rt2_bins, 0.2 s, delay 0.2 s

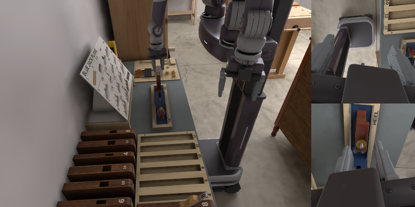R 372 -55 164, -3 -1 -100, -96 -26 3, 38. L 131 444 322, 0 -1 -100, 96 -28 0, 94. Base. Camera 400 971 716, 0 -79 -62, -100 4 -5

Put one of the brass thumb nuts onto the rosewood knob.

0 118 117 134 119 152 121 152 128 128 128 128 128 128 0 128 128 128
